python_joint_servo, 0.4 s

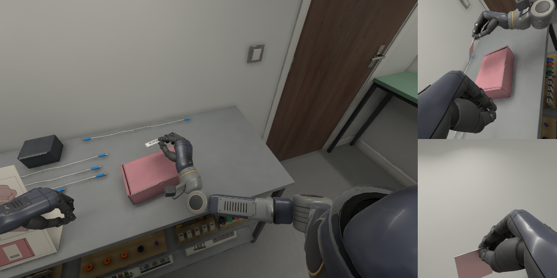R joints 47 37 -106 89 97 59 -19, 575 -54 1069, 86 50 -14, 43 -55 71, 0, tips 15 42 124, 20 50 125, 4 51 125, -12 49 120, -28 49 109. L joints 85 75 -90 112 101 -55 -35, 419 222 1051, 10 -14 -98, -57 81 -17, 0, tips 15 -41 124, 21 -51 126, 4 -50 125, -12 -51 121, -28 -53 110. Torso joints 659. Base. Head -23 45. Camera 108 -30 1523, 65 -27 -71, -38 -92 0
right.servo_j([0.815, 0.644, -1.846, 1.561, 1.686, 1.024, -0.324])
right.gripper.move(0.000)
right.move_thumb(0.015, 0.042, 0.124)
right.move_index(0.020, 0.050, 0.125)
right.move_middle(0.004, 0.051, 0.125)
right.move_ring(-0.012, 0.049, 0.120)
right.move_little(-0.028, 0.049, 0.109)
left.servo_j([1.483, 1.301, -1.563, 1.954, 1.762, -0.968, -0.618])
left.gripper.move(0.000)
left.move_thumb(0.015, -0.041, 0.124)
left.move_index(0.021, -0.051, 0.126)
left.move_middle(0.004, -0.050, 0.125)
left.move_ring(-0.012, -0.051, 0.121)
left.move_little(-0.028, -0.053, 0.110)
torso.move(0.659)
base.move(0.000, 0.000, 0.000)
head.move(-0.395, 0.786)

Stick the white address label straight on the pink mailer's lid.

right.servo_j([0.781, 0.621, -1.853, 1.482, 1.635, 1.062, -0.264])
right.move_thumb(0.022, 0.055, 0.119)
right.move_index(0.020, 0.037, 0.119)
right.move_middle(0.004, 0.048, 0.123)
right.move_ring(-0.012, 0.048, 0.120)
left.servo_j([1.323, 1.285, -1.548, 1.833, 1.761, -0.969, -0.651])
left.move_thumb(0.016, -0.045, 0.123)
left.move_index(0.020, -0.048, 0.125)
left.move_middle(0.004, -0.049, 0.124)
left.move_little(-0.027, -0.053, 0.110)
head.move(-0.392, 0.786)
